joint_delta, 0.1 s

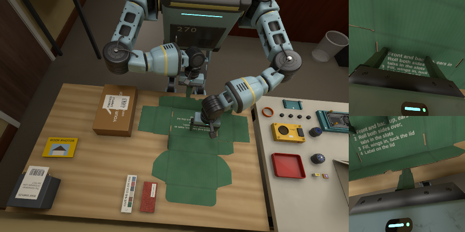R joints 107 17 -99 124 -120 92 -67, 374 -23 67, 28 -1 -96, -7 -100 -1, 0. L joints 110 15 -105 81 -94 73 -117, 531 53 15, 1 0 -100, -8 -100 0, 99. Torso joints 405. Base. Camera 893 -110 805, -48 3 -88, -4 100 5

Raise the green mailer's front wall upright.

R506569536452601457380501 L487497493493495491493501 B500500500
